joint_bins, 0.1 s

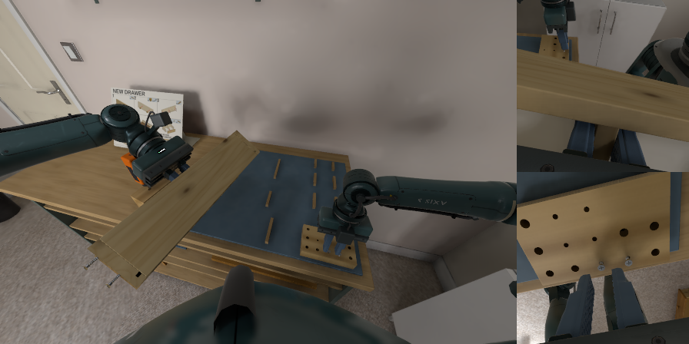R joints 74 63 -95 125 -97 80 82, 312 -226 75, -16 7 -98, -33 -94 -1, 20. L joints 92 50 -95 99 147 -75 -85, 379 97 266, -46 -70 -54, -83 56 -1, 14. Torso joints 466. Base. Head -5 42. Camera 113 -7 550, 74 -7 -67, -9 -100 0

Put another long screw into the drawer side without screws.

129 128 128 129 129 129 128 47 129 123 126 123 129 117 119 1 126 128 128 128 128 128
